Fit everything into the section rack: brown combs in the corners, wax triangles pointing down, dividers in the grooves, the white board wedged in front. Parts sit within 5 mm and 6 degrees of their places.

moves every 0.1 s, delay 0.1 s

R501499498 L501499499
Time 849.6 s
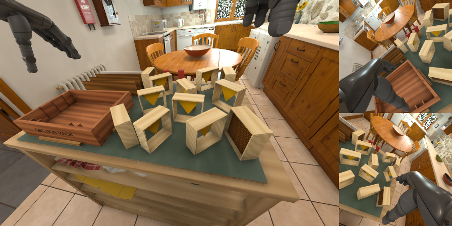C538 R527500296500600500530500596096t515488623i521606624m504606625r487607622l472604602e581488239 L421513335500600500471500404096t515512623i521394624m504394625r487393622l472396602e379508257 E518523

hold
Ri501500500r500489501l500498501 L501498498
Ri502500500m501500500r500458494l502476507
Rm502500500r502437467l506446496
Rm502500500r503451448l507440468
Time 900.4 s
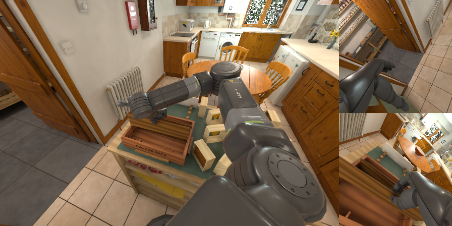C541 R482606357504600506532493595000t515538624i524553626m507553625r490541559l479539555e546546350 L342519249500600500565500424096t515512623i521394624m504394625r487393622l472396602e395503170 E460541

hold
hold
hold
hold
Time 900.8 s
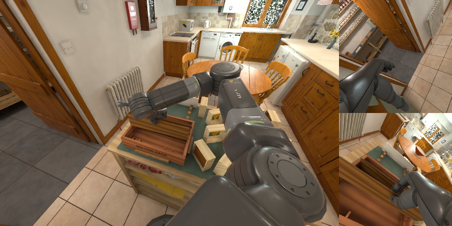C541 R482607357504600506532493595000t515538624i524553626m507553625r490541559l479539555e546546350 L342520249500600500565500424096t515512623i521394624m504394625r487393622l472396602e395503170 E460541

R501499501
hold
hold
hold
R501503498501500500500
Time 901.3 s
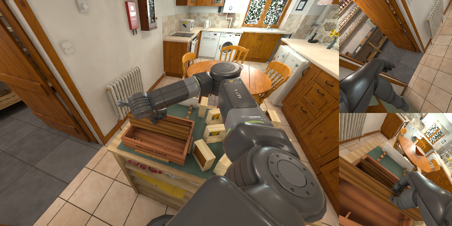C541 R482607357504600506532493595000t515538624i524553626m507553625r490541559l479539555e546547350 L342519249500600500565500424096t515512623i521394624m504394625r487393622l472396602e395503170 E460541

R501507498502500499500e493498500
R501508498e493495500
R501505500e497494500
R501504500e499498500
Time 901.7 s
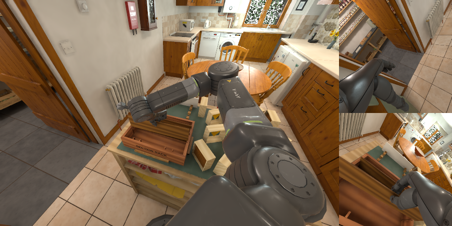C541 R482609356505600508532491594000t515538624i524553626m507553625r490541559l479539555e545546350 L342519249500600500565500424096t515512623i521394624m504394625r487393622l472396602e395503170 E460541

R501504500e499498500
Re499499500
hold
hold
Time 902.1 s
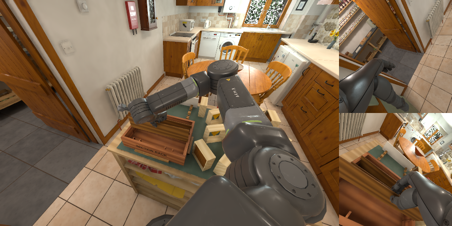C541 R482610356505600507532491594000t515538624i524553626m507553625r490541559l479539555e544545350 L342519249500600500565500424096t515512623i521394624m504394625r487393622l472396602e395503170 E460541

hold
hold
R500502500
R500504500
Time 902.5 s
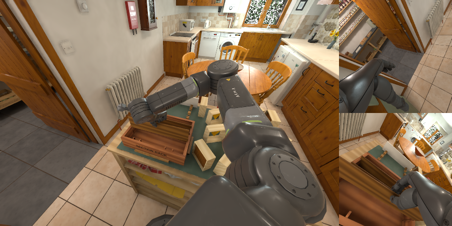C541 R482610356505600507532491594000t515538624i524553626m507553625r490541559l479539555e544545350 L342519249500600500565500424096t515512623i521394624m504394625r487393622l472396602e395502170 E460541

R500505500
R501505500
R501506500
R501506500
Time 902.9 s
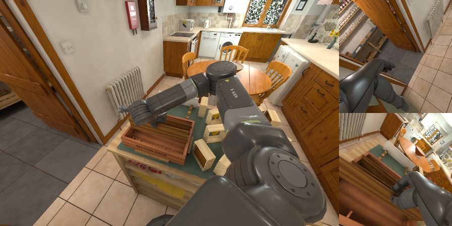C541 R481613356505600507532491594000t515538624i524553626m507553625r490541559l479539555e544546350 L342519249500600500565500424096t515512623i521394624m504394625r487393622l472396602e395502170 E460541

hold
hold
hold
R502503499501500501500
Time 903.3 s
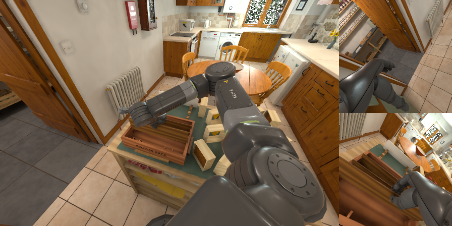C541 R481614356505600507532491594000t515538624i524553626m507553625r490541559l479539555e543547351 L342519249500600500565500424096t515512623i521394624m504394625r487393622l472396602e395502170 E460541

R503508499501500503500
R503514499
R503517499500500502500
R502519499
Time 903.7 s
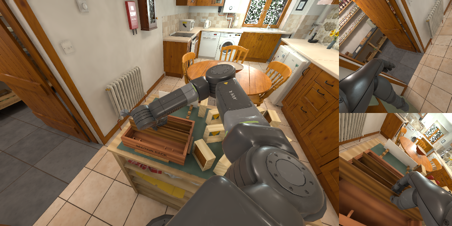C541 R482619356502600508532492594000t515538624i524553626m507553625r490541559l479539555e544550351 L342519249500600500565500424096t515512623i521394624m504394625r487393622l472396602e395502170 E460541

R501520500
R501517500
R501513500
R501508499
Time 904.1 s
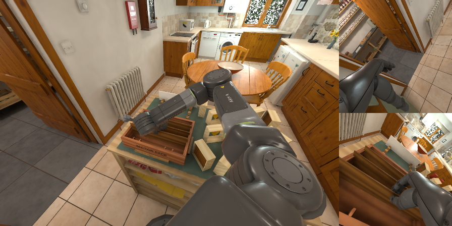C541 R482626356502600508532492594000t515538624i524553626m507553625r490541559l479539555e543553351 L342519249500600500565500424096t515512623i521394624m504394625r487393622l472396602e395502170 E460541

R501504500
R501502500
hold
hold
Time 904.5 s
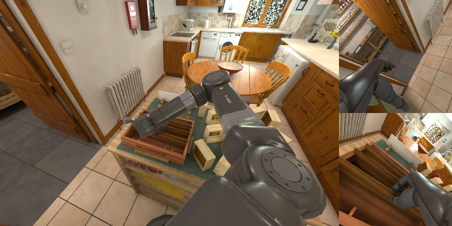C541 R482628356502600508532492594000t515539624i524553626m507553625r490541559l479539555e543554351 L342519249500600500565500424096t515512623i521394624m504394625r487393622l472396602e395502170 E460541

hold
Rt500504499i499498499m500498499
Rt500499500i500499500m500499500
Ri500501500m500501500
R501498500t500499500i500502500m500502500
R501492499t500498500i500503500m500503500e499492500
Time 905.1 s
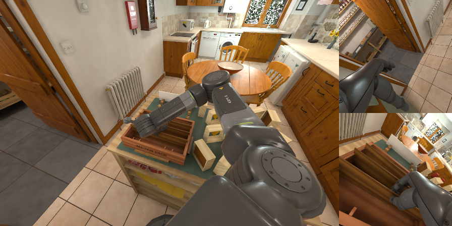C541 R482628356502600508532492594001t515537624i524553626m507553626r490541559l479539555e543554351 L342519249500600500565500424096t515512623i521394624m504394625r487393622l472396602e395502170 E460541

R501485500t500497500i500503500m500503500e502489500
R500476500t500496500i500506500m500506500r500500502l500500502
R501472500t500498500r500499504
R501471500m499503500r500500504
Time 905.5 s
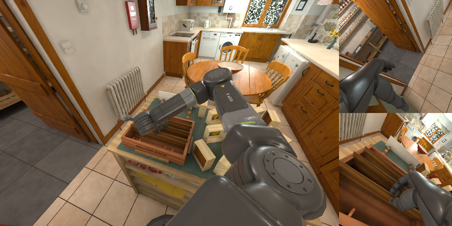C541 R482623356502600508532492594008t515534624i524557626m507558626r490541559l479539556e544551351 L342519249500600500565500424096t515512623i521394624m504394625r487393622l472396602e395503170 E460541

R501475500r500500504l500500502
R501484500
Rl500500502
Rr500500501
